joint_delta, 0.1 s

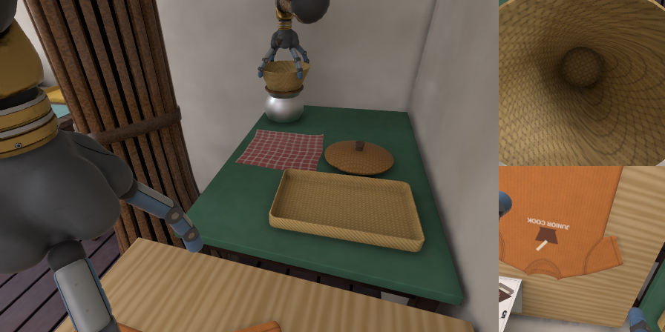R joints 44 77 -104 87 77 -76 -44, 728 -253 303, 0 0 -100, 0 100 0, 195, tips 0 -110 179, 146 0 157, 0 109 179, -146 0 157. L joints 33 51 106 113 -48 -92 -72, 5 691 230, 0 0 -100, -20 -98 0, 195, tips 0 123 169, 125 0 168, 0 -124 168, -124 0 169. Torso joints 656. Base. Camera 975 -224 565, -69 49 -54, 60 80 -6

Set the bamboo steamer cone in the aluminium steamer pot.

Rt500500500i501500500r499500500 L499499501498502502501500t501495502i489499505m501507504r507499504 B500500500
